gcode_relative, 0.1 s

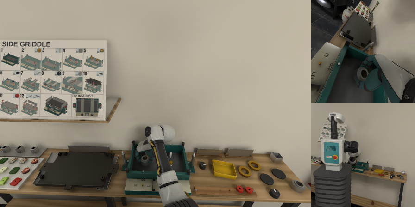R 588 -82 58, 0 -2 -100, 49 87 -2, 39, tips 15 20 124, 24 73 125, 6 74 125, -10 42 56, -22 42 51. Base. Head -13 28. Camera 89 -23 680, 85 -20 -49, -23 -97 0

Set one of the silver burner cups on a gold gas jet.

G91 G1 X-0.1 Y0.0 Z-2.9 A0.0 B0.0 C0.0 S24.1
